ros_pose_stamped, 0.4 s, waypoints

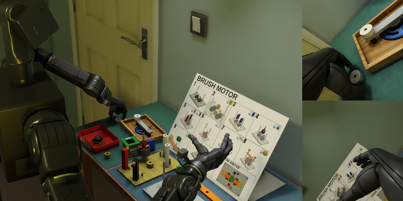R 505 -220 250, 42 89 16, 90 -43 1, 81, tips 13 -10 103, 18 89 104, 3 90 105, -11 90 102, -24 88 86. L 467 379 17, 0 0 -100, -98 -20 0, 24, tips 13 -14 104, 13 -65 105, 5 -36 62, -8 -33 55, -18 -33 50. Base. Camera -99 -1059 884, 40 80 -45, 90 -45 0
right_pose: {position: {x: 0.5053, y: -0.2199, z: 0.2497}, orientation: {x: -0.546, y: -0.347, z: -0.647, w: 0.404}}
right_gripper: {position: 0.0806}
right_thumb: {thumb_x: 0.0125, thumb_y: -0.0103, thumb_z: 0.1033}
right_index: {index_x: 0.0178, index_y: 0.0890, index_z: 0.1043}
right_middle: {middle_x: 0.0033, middle_y: 0.0896, middle_z: 0.1053}
right_ring: {ring_x: -0.0106, ring_y: 0.0899, ring_z: 0.1022}
right_little: {little_x: -0.0236, little_y: 0.0879, little_z: 0.0858}
left_pose: {position: {x: 0.4668, y: 0.3786, z: 0.0165}, orientation: {x: -0.773, y: 0.634, z: 0.001, w: 0.001}}
left_gripper: {position: 0.0243}
left_thumb: {thumb_x: 0.0130, thumb_y: -0.0136, thumb_z: 0.1044}
left_index: {index_x: 0.0126, index_y: -0.0645, index_z: 0.1052}
left_middle: {middle_x: 0.0053, middle_y: -0.0363, middle_z: 0.0621}
left_ring: {ring_x: -0.0084, ring_y: -0.0334, ring_z: 0.0554}
left_little: {little_x: -0.0177, little_y: -0.0332, little_z: 0.0497}
base: {forward: 0.0000, left: 0.0000, turn_left: 0.000}

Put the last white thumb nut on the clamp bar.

right_pose: {position: {x: 0.5052, y: -0.2200, z: 0.2498}, orientation: {x: -0.546, y: -0.348, z: -0.646, w: 0.404}}
left_pose: {position: {x: 0.4676, y: 0.3789, z: 0.0168}, orientation: {x: -0.773, y: 0.634, z: 0.001, w: 0.001}}
left_gripper: {position: 0.0002}
left_thumb: {thumb_x: 0.0135, thumb_y: -0.0325, thumb_z: 0.1010}
left_index: {index_x: 0.0141, index_y: -0.0464, index_z: 0.1019}
left_middle: {middle_x: 0.0054, middle_y: -0.0363, middle_z: 0.0601}
left_ring: {ring_x: -0.0084, ring_y: -0.0339, ring_z: 0.0534}
left_little: {little_x: -0.0177, little_y: -0.0332, little_z: 0.0482}
base: {forward: -0.0001, left: 0.0000, turn_left: 0.000}
